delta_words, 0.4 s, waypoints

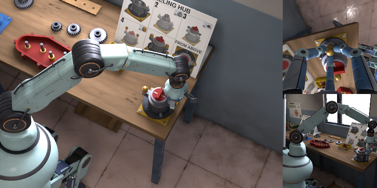R 148 1718 887, -1 100 0, -95 -1 -31, 20, tips 0 -18 145, 16 9 146, -15 9 146. Base. Camera 1834, 1 88 47, 100 -1 0

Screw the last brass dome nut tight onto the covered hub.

R up 3 ccw 38 open 6t500497500i502500499m496502500 B500500500
